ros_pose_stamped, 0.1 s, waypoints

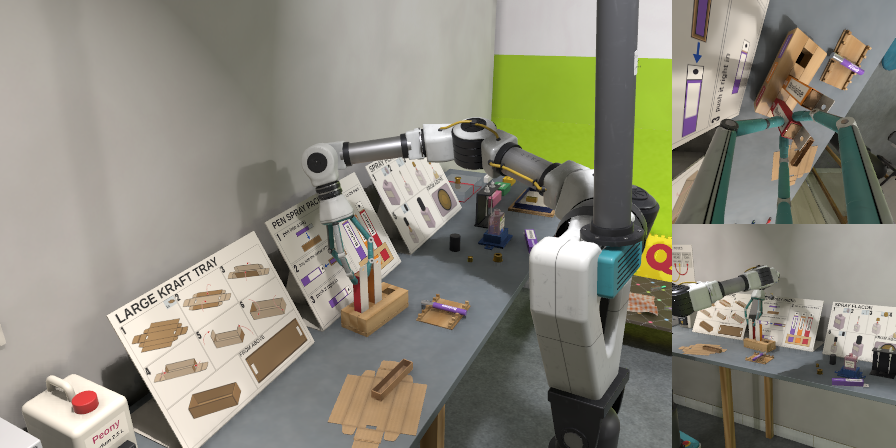R 594 -92 935, -32 -1 -95, -95 1 32, 21, tips 0 -7 199, 18 11 200, -20 11 199. Base. Camera -246 899 1621, 62 -68 -39, -76 -65 -5
pose: {position: {x: 0.5938, y: -0.0922, z: 0.9352}, orientation: {x: 0.696, y: -0.699, z: -0.113, w: 0.119}}
gripper: {position: 0.0207}
thumb: {thumb_x: 0.0000, thumb_y: -0.0065, thumb_z: 0.1988}
index: {index_x: 0.0183, index_y: 0.0105, index_z: 0.1996}
middle: {middle_x: -0.0196, middle_y: 0.0113, middle_z: 0.1994}
base: {forward: 0.0000, left: 0.0000, turn_left: 0.000}

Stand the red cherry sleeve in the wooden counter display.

pose: {position: {x: 0.5946, y: -0.0915, z: 0.9351}, orientation: {x: 0.696, y: -0.699, z: -0.111, w: 0.120}}
gripper: {position: 0.0259}
thumb: {thumb_x: 0.0000, thumb_y: -0.0100, thumb_z: 0.1990}
index: {index_x: 0.0207, index_y: 0.0120, index_z: 0.1997}
middle: {middle_x: -0.0224, middle_y: 0.0134, middle_z: 0.1994}
base: {forward: 0.0000, left: 0.0002, turn_left: 0.000}
